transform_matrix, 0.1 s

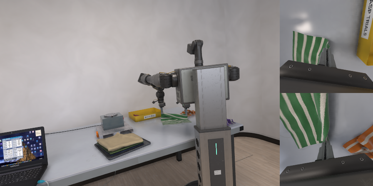R 514 9 55, 0 0 -100, 100 0 0, 2. L 536 268 90, 0 0 -100, 100 0 0, 3. Base. Camera -1228 448 545, 99 2 -12, 1 -99 -11
right matrix: 0.002 1.000 0.000 0.514 1.000 -0.002 0.003 0.009 0.003 0.000 -1.000 0.055; gripper: 0.002
left matrix: -0.004 1.000 0.001 0.536 1.000 0.004 -0.004 0.268 -0.004 0.000 -1.000 0.090; gripper: 0.003
base: 0.000 0.000 0.000

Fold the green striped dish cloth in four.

right matrix: 0.001 1.000 0.001 0.513 1.000 -0.001 0.002 0.008 0.002 0.001 -1.000 0.048; gripper: 0.000
left matrix: -0.005 1.000 0.002 0.519 1.000 0.005 -0.005 0.270 -0.005 0.002 -1.000 0.088; gripper: 0.005
